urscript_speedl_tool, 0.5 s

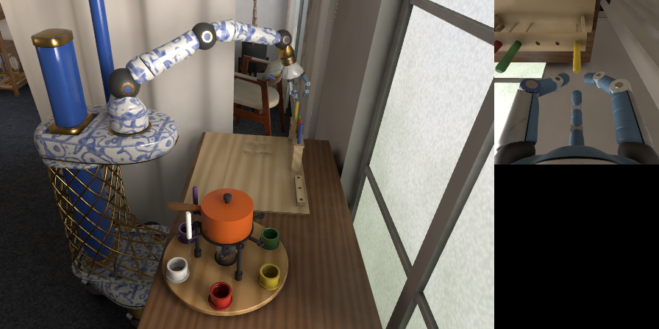R 256 595 1495, 38 92 -3, 51 -19 84, 26, tips 0 -21 146, 18 10 146, -18 11 146. Base. Camera 840, 3 54 84, 100 -5 0

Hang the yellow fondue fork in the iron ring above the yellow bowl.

speedl(in_tool([0.018, -0.008, 0.039, 0.00, 0.00, 0.00]), a=5)
rq_move(212)
set_thumb([0.000, 0.004, 0.001])
set_index([-0.004, -0.002, 0.000])
set_middle([0.003, -0.001, 0.000])
set_base([0.000, 0.000, 0.000])
